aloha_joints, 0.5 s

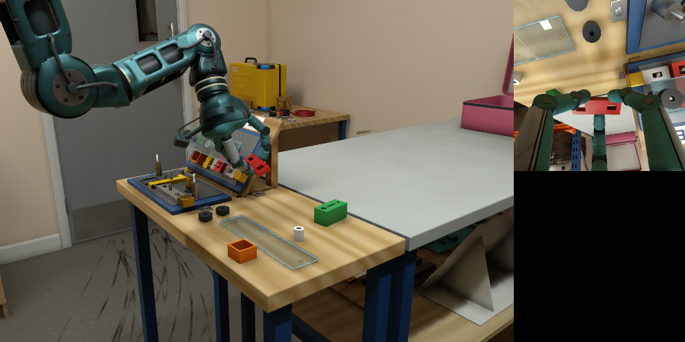R joints -9 5 103 -30 -110 -42, 473 2 949, 49 1 -87, 57 75 33, 33, tips 0 -23 151, 20 11 151, -25 14 152. Torso joints 825. Base. Camera 22 -719 1192, 52 80 -29, 84 -55 -1
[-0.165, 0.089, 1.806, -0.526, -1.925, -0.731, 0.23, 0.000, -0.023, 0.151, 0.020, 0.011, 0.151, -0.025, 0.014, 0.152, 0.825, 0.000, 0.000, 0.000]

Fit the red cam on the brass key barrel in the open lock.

[-0.276, 0.136, 1.818, -0.686, -1.920, -1.398, 0.13, 0.000, -0.020, 0.149, 0.013, 0.007, 0.148, -0.014, 0.008, 0.147, 0.825, 0.000, 0.000, 0.000]
